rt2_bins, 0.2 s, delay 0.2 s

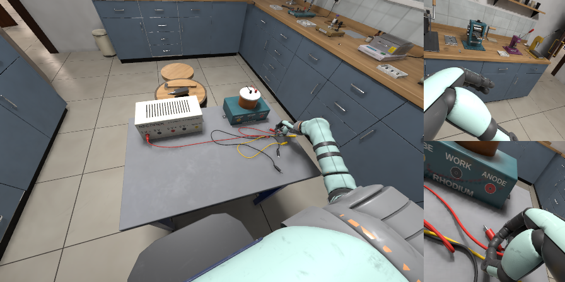R 422 -556 22, 13 31 -94, 93 -36 1, 0, tips 14 32 91, 16 42 92, 5 38 53. L 483 361 544, 84 -24 -49, -21 -97 12, 81, tips 13 10 103, 18 -89 104, 3 -89 105. Base. Head -23 47. Camera 135 -32 587, 52 -27 -81, -39 -92 5

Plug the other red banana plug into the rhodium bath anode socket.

0 127 128 127 128 128 128 254 128 128 128 128 128 128 128 128 128 128 128 128 128 128 128 0 128 128 128 128 128 128 128 128 128 128 128 128 128 128
